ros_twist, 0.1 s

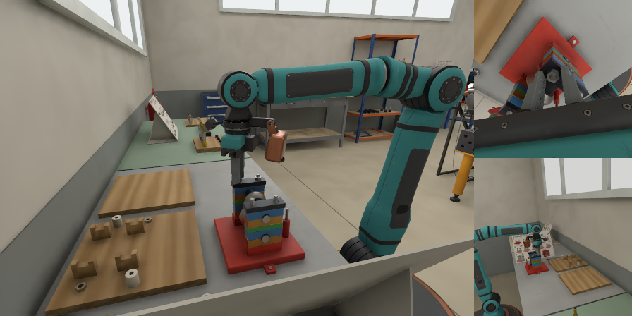R 518 -26 1016, 0 0 -100, -55 -84 0, 25. Base. Camera 667 551 1282, -23 -91 -34, -97 25 -1

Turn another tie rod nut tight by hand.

twist: {linear: {x: -0.002, y: -0.003, z: 0.000}, angular: {x: 0.00, y: 0.00, z: 0.03}}
gripper: {position: 0.000}
cmd_vel: {linear: {x: 0.000, y: 0.000}, angular: {z: 0.00}}
